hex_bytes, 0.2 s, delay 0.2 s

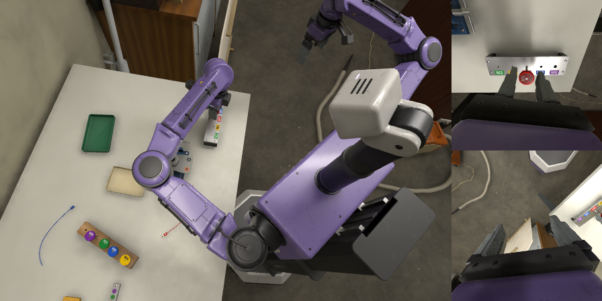R 331 680 637, 0 100 0, -75 0 -66, 94. L 24 855 504, 0 100 0, 34 0 94, 40. Base. Camera 949, 7 92 38, 100 -7 0

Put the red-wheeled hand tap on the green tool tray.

8008008008008008000007FE7FB802803804D5093B800800800
